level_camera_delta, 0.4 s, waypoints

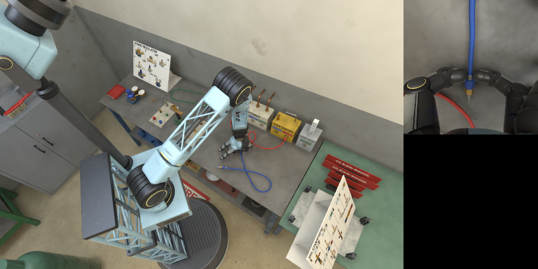R 51 1342 703, 1 100 -1, -99 1 -14, 10, tips 0 -19 157, 30 125 157, 0 14 159, -30 124 157. Base. Camera 1344, -13 84 53, 99 15 0

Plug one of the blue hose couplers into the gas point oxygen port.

R499503500500500500490t500519489i500493506m500471481r500494505 B500500500
